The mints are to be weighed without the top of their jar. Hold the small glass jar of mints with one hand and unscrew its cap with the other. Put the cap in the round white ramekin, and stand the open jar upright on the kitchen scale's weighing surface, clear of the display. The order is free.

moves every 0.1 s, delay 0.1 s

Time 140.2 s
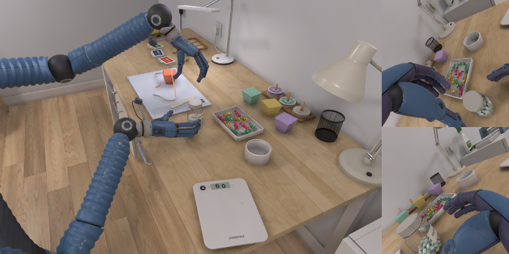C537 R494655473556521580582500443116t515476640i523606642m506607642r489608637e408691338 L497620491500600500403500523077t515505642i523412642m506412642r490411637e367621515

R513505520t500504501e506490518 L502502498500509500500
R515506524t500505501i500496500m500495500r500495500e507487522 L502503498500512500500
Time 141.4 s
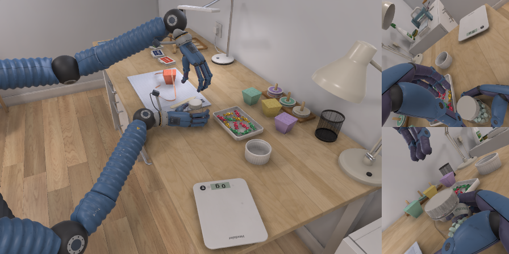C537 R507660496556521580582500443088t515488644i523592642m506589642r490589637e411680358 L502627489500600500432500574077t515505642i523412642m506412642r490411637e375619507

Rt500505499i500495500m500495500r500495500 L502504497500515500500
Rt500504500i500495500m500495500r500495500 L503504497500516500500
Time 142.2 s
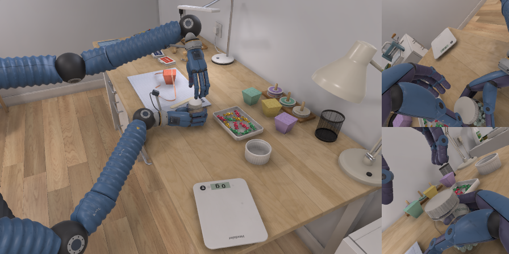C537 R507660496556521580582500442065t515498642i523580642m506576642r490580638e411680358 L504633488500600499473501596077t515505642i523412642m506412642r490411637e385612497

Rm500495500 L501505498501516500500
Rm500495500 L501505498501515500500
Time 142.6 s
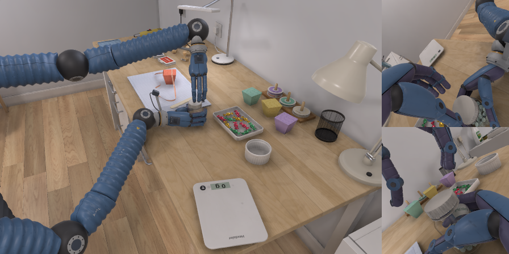C537 R507660496556521580582500442064t515496642i523581642m506570642r490581638e411680358 L505636488500600500496500600077t515505642i523412642m506412642r490411637e391606490

Rt500520504i499488498m500495498r500497500 L499506498501508500500
Rt501543504i498477495m500490496r500494499 L499506498501504500500
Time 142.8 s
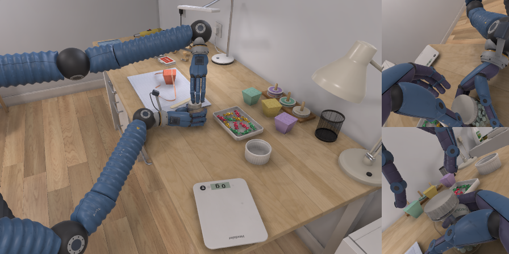C537 R507660496556521580582500442064t515496642i523581642m506568642r490581638e411680358 L506637488500600499505501600077t515505642i523412642m506412642r490411637e393603487

Rt503559498i498470491m500484493r500492498 L499503498
Rm500483493r500490498
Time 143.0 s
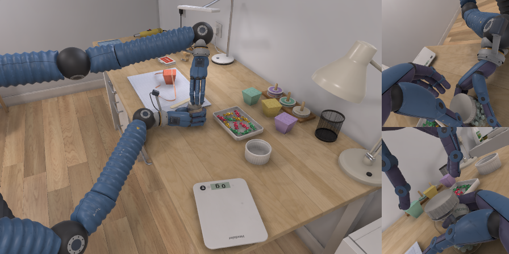C537 R507660496556521580582500442049t515507646i522575641m506568642r490580638e411680359 L506639488500600500509500600077t515505642i523412642m506412642r490411637e394602485

Rt503548495 L498498498
hold
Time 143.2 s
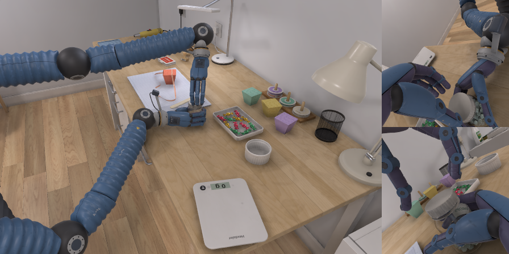C537 R507660496556521580582500442043t515512647i522573639m506567641r490579637e411680358 L506639488500600500509500600077t515505642i523412642m506412642r490411637e394602485

Ri498476495r500490498 L498499498t500498500i500502500m500502500r500502500
L498503498t500495501i500505500m500505500r500505500
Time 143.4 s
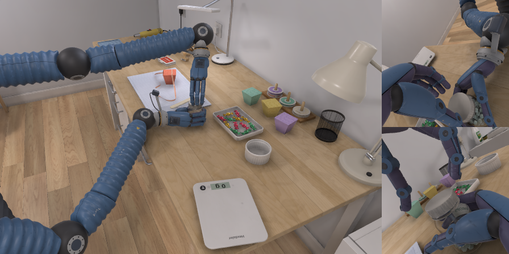C537 R507660496556521580582500442040t515515647i522573639m506566641r490578637e411680358 L506640488500600500509500600077t515505642i523412642m506412642r490411637e394602485

L497509497t500495501r500505500
L496512497t500495501i500505500m500505500r500505500
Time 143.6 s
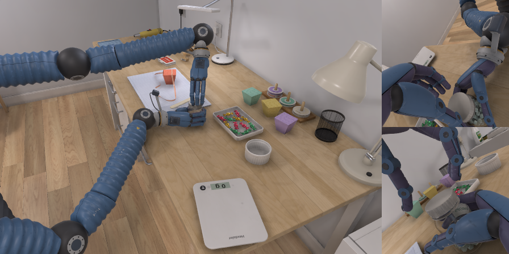C537 R507660496556521580582500442039t515516648i522573639m506566641r489578637e411680358 L506640488500600500509500600073t515502642i523415642m506414642r490413637e394603485

L496510498t500495501i500505500m500505500r500505500
L497505498t500495500i500505500m500505500r500505500
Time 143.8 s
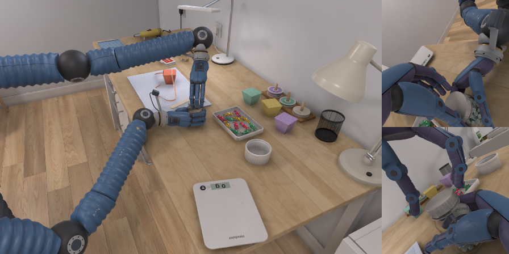C537 R507660496556521580582499442039t515516648i522573639m506566641r489578637e411680358 L506644487500600500509500600067t515499643i523418642m506417642r490417637e393605486

Lt500496500i500505500m500505500r500505500
Rt501543494m499485495 Lt500499500i500505500m500505500r500505500
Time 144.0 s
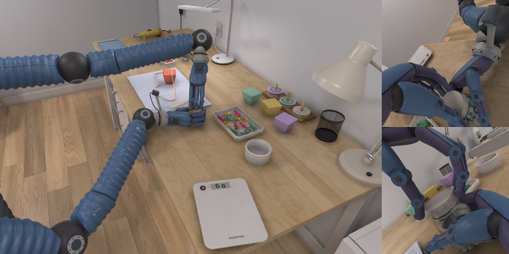C537 R507660496556521580582499442039t515516648i522573639m506566641r489578637e411680358 L505645488500600500509500600060t515496643i523421642m506421642r490420637e393607486

Lt500502500i500505500m500504500r500505500
Lt500490502m500502500r500505500
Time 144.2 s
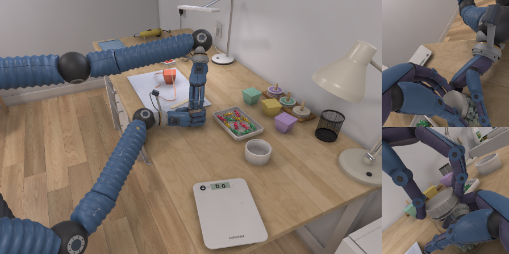C537 R507660496556521580582500442039t515516648i522573639m506566641r489578637e411680358 L505645487500600500509500600056t515494644i523424642m506423642r490423637e393607486

Lt501465502i499514496m500506498
Lt502443497i498525492m500512496
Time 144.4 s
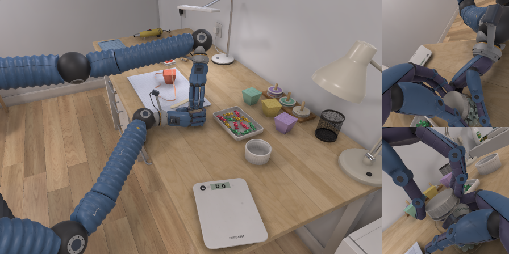C537 R507660496556521580582499442039t514516648i522573639m505566641r489578637e411680358 L505645487500600500509500600055t515495644i523425642m506425642r490426637e393607486

Lt504438493i497530489m500516494
Rt502543494i499477496 Lt504440492i497532489m500519494r500501500
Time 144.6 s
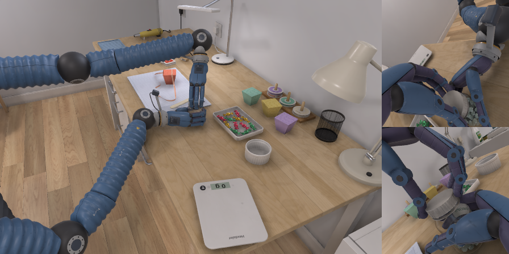C537 R507660496556521580582500442039t514516648i522574639m505567641r489578637e411680358 L505645488500600500509500600050t514489645i523425642m506424642r490428637e393607486

Lm500520494r500502500
Lt505441492
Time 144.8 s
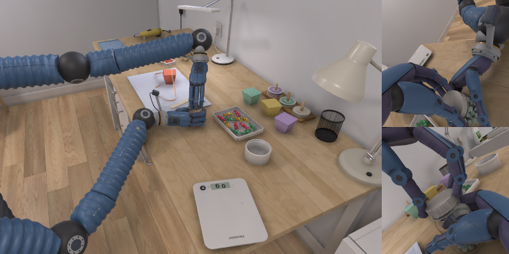C537 R507660496556521580582500442041t514515647i522574640m505567641r489578637e411680358 L505645488500600500508500600049t514488645i523425642m506423642r490429637e393607486

L499500497499501500500t506442492i496533488
hold
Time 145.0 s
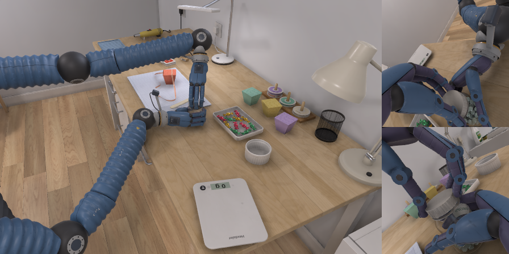C537 R507660496556521580582500442041t514514647i522574640m505567641r489578637e411680358 L505645488500600501508499600049t514487645i524425642m506423642r490430637e393607486

hold
L498501497499497500500
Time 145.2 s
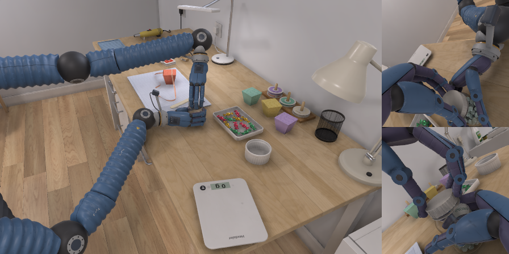C537 R507660496556521580582500442042t514514647i522574640m505567641r489578637e411680358 L505645488500600500509500600049t514488645i523425642m506423642r490430637e393606486

Rt503544495m500486496r500491499 L498503497499491500500
L498503497499479500500e485522519
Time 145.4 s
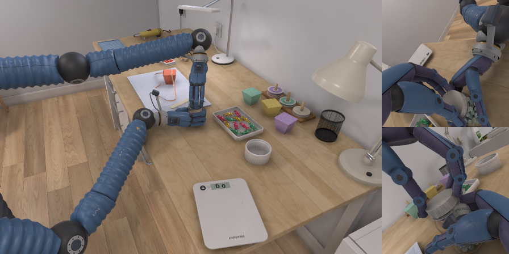C537 R507660496556521580582500443041t513514647i522574640m505567641r489578637e411680358 L505645488501600500505500600049t513488644i523425642m506423642r490430637e392607487

R499499500500500500500 L498503497499468500500t508442493m499521493r500508498
L498503498499461500500
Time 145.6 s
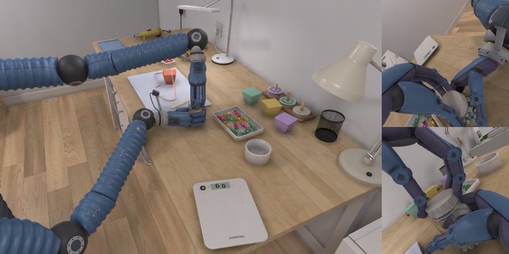C537 R507660496556521580582500443040t514516648i522574640m505567641r489578638e411680358 L504645488500600501488499599048t508487644i524425642m506422643r490429638e389612492

Rt503543494i499477496r500490498 L499503498499459500500t517442494
L501503498499467500500t524442494i494530489r500509497
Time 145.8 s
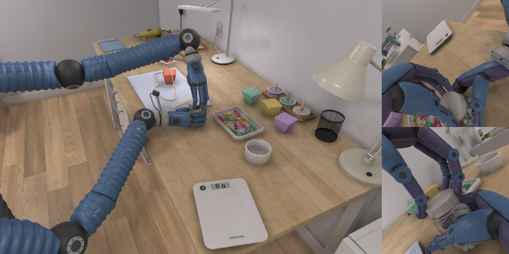C537 R507660496554521581583500445039t514517648i523574640m505567642r489578638e412680357 L504645487500600501461499592046t500486643i526428642m507423642r489429638e382619498

R499499499 L501503498499478499500t529442493m498522492
L501503498499487499500t530442492
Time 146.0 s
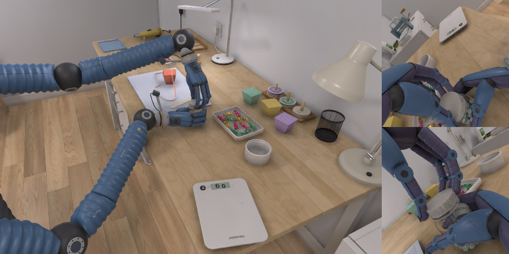C537 R507660496553521582584500446040t513516647i523575640m505567642r489578638e412680357 L504645487500600501444499583046t502486644i526428642m507423643r489430637e378624502

Lr501506499
L499503498t510441491i496534488m501519494r500493502
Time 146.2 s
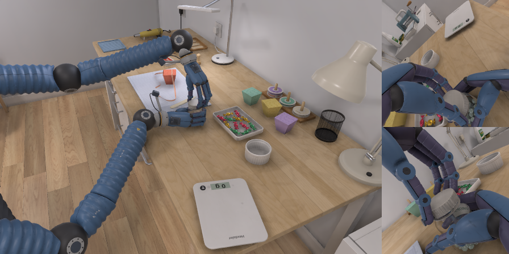C537 R506660496555521581583500444041t513516647i523575640m506567642r489579638e412681357 L504645487500600501439500579048t523487646i523424642m503425642r489436635e376626503

R501499501 Lt501442491i497537487r500490503
L498503497499498500500t497445492m503517494r500495501
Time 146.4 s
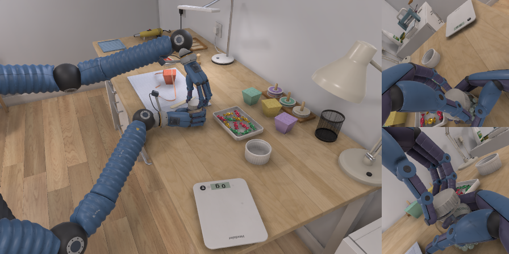C537 R506660496556520581582499443041t513516647i523575640m506567642r489579638e411681357 L504645488500600501438500579046t527485646i523423643m503425642r489432637e376626504

L498501497499492500500t496445492r500508498
L498500497499483499500e490509508
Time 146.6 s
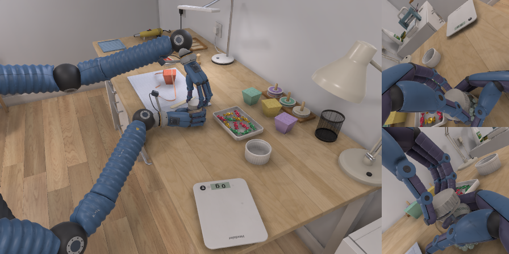C537 R506660496556520580582499443041t513516647i523575640m506567642r489578638e411681358 L504645488500600500436500577047t524485646i523423643m503425642r489429638e376626504

Rt505544494i498476496r500490498 L498500497500469499500t498445492i496537487m502519494r500504499
L498500496500457499500t501444492i496537486m502521493r500495501
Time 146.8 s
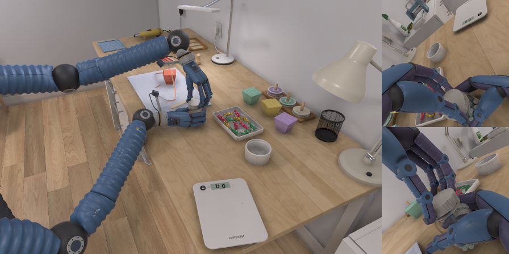C537 R507660496556520580582499443041t513515647i523575640m506567642r489578638e411681358 L504644488499600500424499566047t520486645i524423643m504423642r489435636e374627506

L498500496500452499500
L499500496500451499500
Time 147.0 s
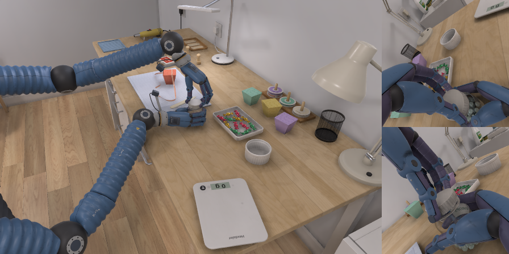C537 R507660496556520580582499443042t513514647i523575640m506567642r489578638e411680358 L504644487499600501407499537048t517485645i524423643m505423643r489432637e370630509

L500501496500450499500t504445492r501505499
L500500496500449498500r501507498
